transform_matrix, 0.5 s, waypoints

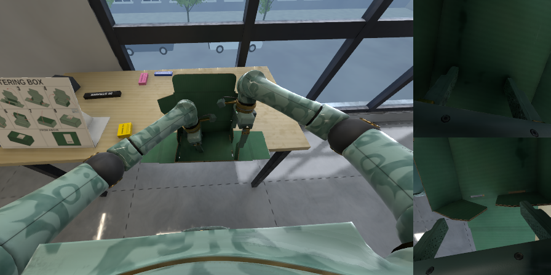R 478 -150 880, -22 8 -97, 98 4 -22, 110. L 500 2 797, 0 -21 -98, -100 0 0, 70. Base. Camera 134 -4 1366, 57 -3 -82, -6 -100 0
right matrix: -0.020 0.975 -0.221 0.478 0.996 0.039 0.083 -0.150 0.090 -0.218 -0.972 0.880; gripper: 0.110
left matrix: -0.005 -1.000 0.000 0.500 -0.977 0.005 -0.214 0.002 0.214 -0.001 -0.977 0.797; gripper: 0.070
base: 0.000 0.000 0.000

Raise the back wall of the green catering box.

right matrix: -0.022 0.995 -0.101 0.478 0.995 0.031 0.091 -0.150 0.094 -0.099 -0.991 0.866
left matrix: -0.005 -1.000 0.001 0.500 -0.978 0.004 -0.211 0.003 0.211 -0.002 -0.978 0.786
